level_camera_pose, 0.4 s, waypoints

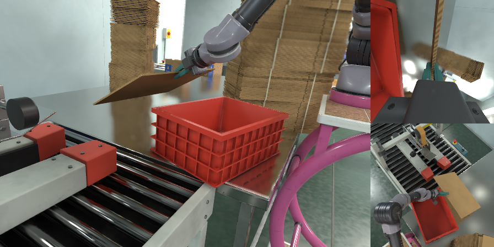R -20 125 887, -51 48 71, -40 -87 30, 6. Camera 393, 3 33 94, 100 -8 0
R495531472449548571460413530006

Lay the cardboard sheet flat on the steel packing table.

R469548496443548566458413526006
